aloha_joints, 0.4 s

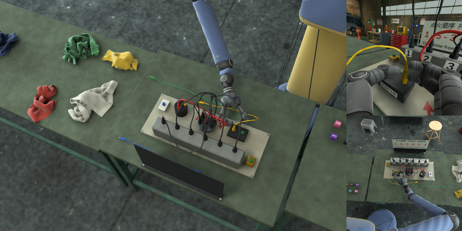R joints 35 62 -94 104 40 3 142, 705 -258 945, 81 58 -13, 59 -81 6, 16, tips 0 -20 159, 15 19 160, -15 18 160. Torso joints 932. Base. Camera 1499 11 2623, -36 -31 -88, -50 86 -9
[0.615, 1.080, -1.639, 1.814, 0.691, 0.054, 2.471, 0.11, 0.000, -0.020, 0.159, 0.015, 0.019, 0.160, -0.015, 0.018, 0.160, 0.932, 0.000, 0.000, 0.000]

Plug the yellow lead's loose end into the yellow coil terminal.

[0.606, 1.096, -1.639, 1.826, 0.698, 0.063, 2.469, 0.10, 0.000, -0.020, 0.159, 0.015, 0.018, 0.160, -0.015, 0.018, 0.160, 0.932, 0.000, 0.000, 0.000]
